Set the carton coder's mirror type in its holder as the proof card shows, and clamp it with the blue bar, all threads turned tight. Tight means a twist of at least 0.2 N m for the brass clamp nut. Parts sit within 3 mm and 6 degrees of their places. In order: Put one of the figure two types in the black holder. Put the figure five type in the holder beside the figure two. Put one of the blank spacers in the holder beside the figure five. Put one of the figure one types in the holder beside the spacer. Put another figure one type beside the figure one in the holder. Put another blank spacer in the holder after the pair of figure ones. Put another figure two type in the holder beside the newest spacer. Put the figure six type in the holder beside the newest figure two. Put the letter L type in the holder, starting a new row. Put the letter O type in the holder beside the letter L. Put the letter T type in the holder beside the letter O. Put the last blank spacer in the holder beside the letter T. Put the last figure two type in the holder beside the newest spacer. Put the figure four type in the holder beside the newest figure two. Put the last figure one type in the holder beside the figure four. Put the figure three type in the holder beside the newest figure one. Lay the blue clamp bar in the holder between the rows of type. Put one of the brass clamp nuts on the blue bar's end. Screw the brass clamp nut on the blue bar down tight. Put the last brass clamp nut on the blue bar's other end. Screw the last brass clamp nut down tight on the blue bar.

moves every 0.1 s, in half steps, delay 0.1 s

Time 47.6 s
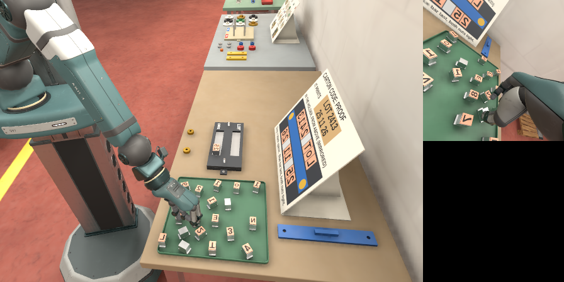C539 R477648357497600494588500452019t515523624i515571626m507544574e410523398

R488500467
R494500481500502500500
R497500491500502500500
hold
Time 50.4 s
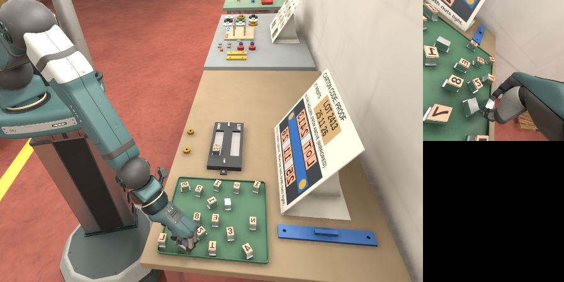C539 R476655346496600493586500448011t515528625i516564626m507544572e411530392

hold
hold
R500490500
R500476500
R499456502
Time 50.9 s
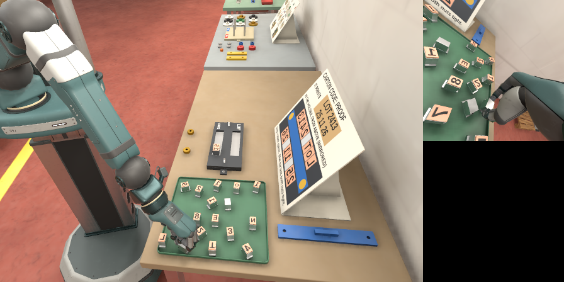C539 R476654346496600493586500448011t515528624i515563626m507544571e411530392

R500444506500498500500
R503446530500494500500
R506458559500490500500
R510470592500484500500
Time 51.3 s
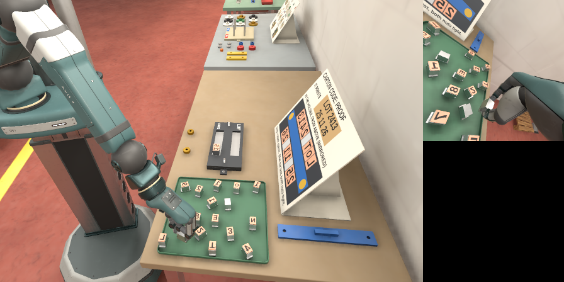C539 R477644350496600493587500451011t515528624i515563626m507544571e408523396

R510482615500480500500
R512492628500478500500
R514500631502476501500
R516510632502476501500
